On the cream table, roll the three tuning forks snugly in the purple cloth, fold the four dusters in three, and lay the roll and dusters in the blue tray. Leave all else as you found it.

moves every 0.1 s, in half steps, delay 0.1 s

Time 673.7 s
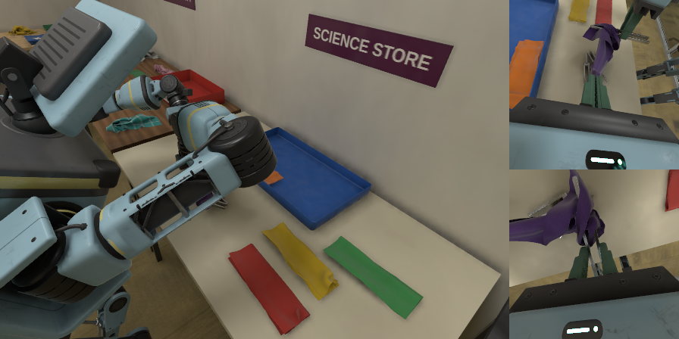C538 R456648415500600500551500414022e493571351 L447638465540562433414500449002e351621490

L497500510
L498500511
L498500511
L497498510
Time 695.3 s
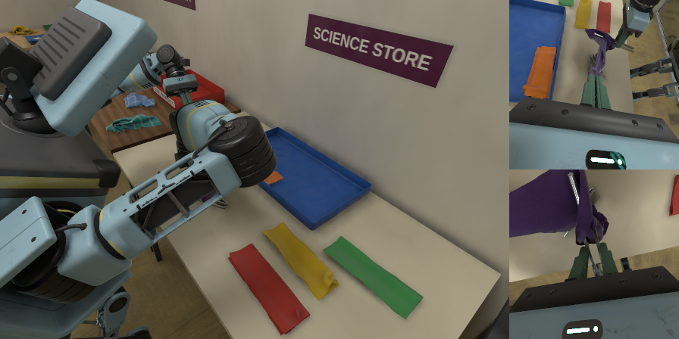C538 R456647416500600504555503417022e494571351 L443618476540564434414500449002e353612491

L479538517497500497500
L482538515
L483536513497500499500
L487538511497500499500
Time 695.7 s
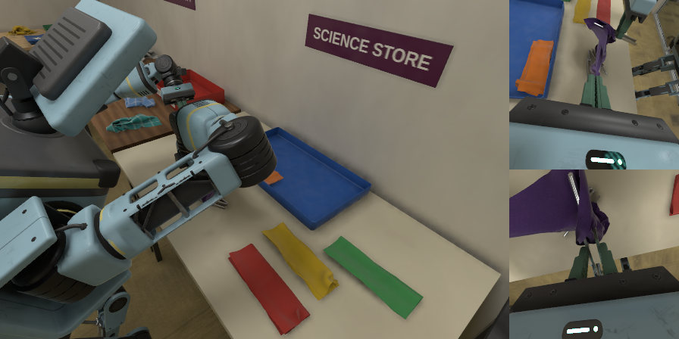C538 R456647416500600504555503417022e494571351 L440627478540562432414500449002e349617491

L488538509497500499500
L488542509497498499500e480512499
L490542508
L490542506499500498500
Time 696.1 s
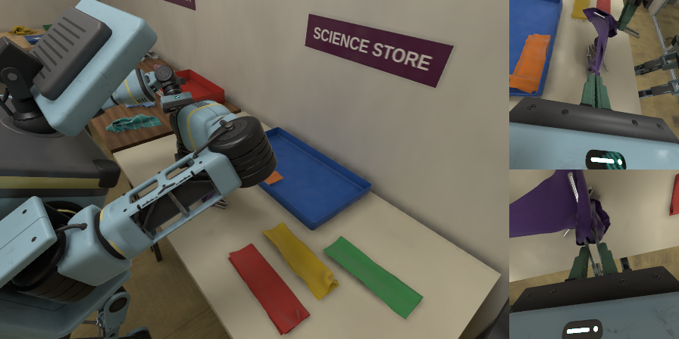C538 R456647416499600503555503417022e494571351 L438636479541560431414500449002e345621490

L490542506497500497500
L491540505
L493536505
L494530507500500500500
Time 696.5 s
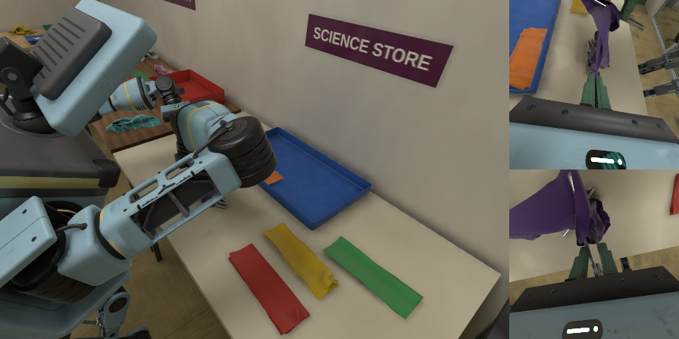C538 R455647416499600503555503417022e494571351 L437645479542558430414500449002e343625489

L494522507
L496512506
hold
L498502505500498500500
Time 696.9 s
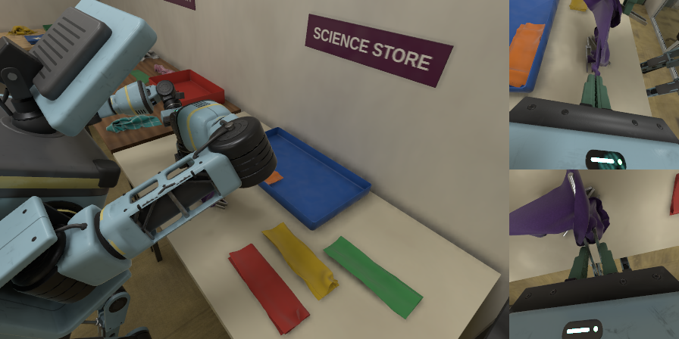C538 R455647416499600503555503417022e494571351 L436647479542557429414500449002e343626489

hold
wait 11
L496500506
L495500508
L494500511
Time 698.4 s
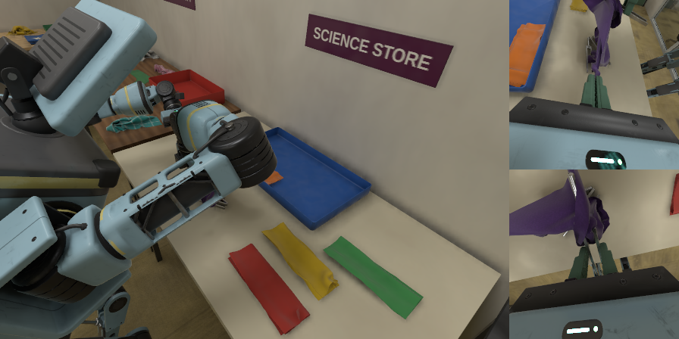C538 R455647416499600503555503417022e494571351 L436647479542557429414500449002e342626489

L492500514
L492500514
L492500514
L491500514503500501500
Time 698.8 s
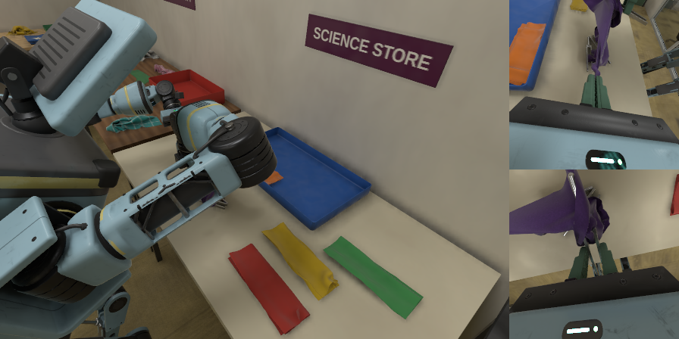C538 R455647416499600504556504417022e494571351 L436647480542556429414500449002e342626489

L489500517
L490500519
L490500519
L490500519
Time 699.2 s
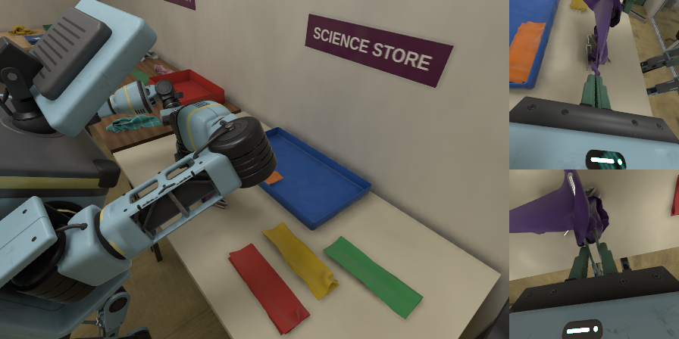C538 R455647417499600504556504417022e494571351 L435647482542556429414501449002e342626489

L488500520
R505500492 L486500520
L487500522
L489500521
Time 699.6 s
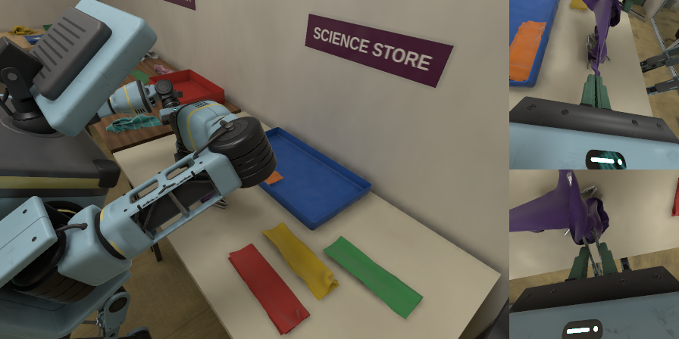C538 R455647417499600504557504418022e494571351 L434647483542556429414501449002e342626489

L489500521
L487500522
L487500522
L489500521
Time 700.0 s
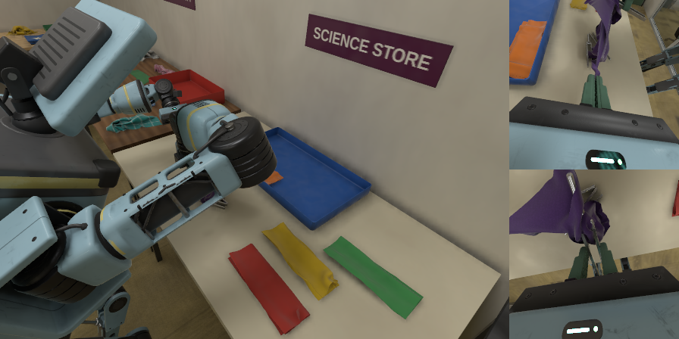C538 R455647417499600504557505418022e494571351 L433647484542556429414501450002e342626489

L489500521
L489500521
L489500521
hold
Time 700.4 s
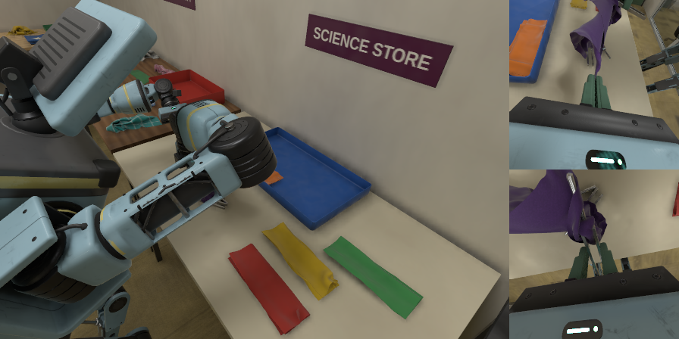C538 R455647417498600505557505418022e494571351 L432647485542556428414500450002e342626489

L490500519
hold
hold
hold
